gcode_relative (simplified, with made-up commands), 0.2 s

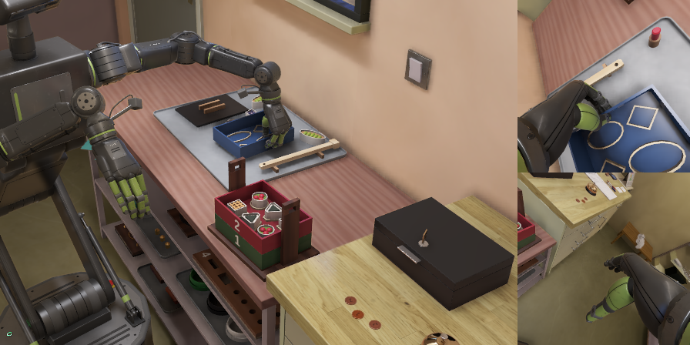R 559 -29 274, 0 0 -100, 100 0 0, 96, tips 15 -12 123, 21 106 124, 4 106 125, -13 107 122, -28 104 102. L 269 628 46, -37 2 -93, -93 5 37, 1, tips 15 -39 124, 24 -55 126, 6 -56 125, -10 -41 58, -21 -40 53. Base. Camera 1657 -608 1108, -64 55 -54, 65 76 0

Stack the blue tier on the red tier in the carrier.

T2 G91 G1 X-0.3 Y0.2 Z13.6 A0.0 B0.0 C0.0 S0.0
T2 M100 (ring) -1.1 -0.6 -1.3
T2 M100 (little) -0.4 -0.8 -1.8
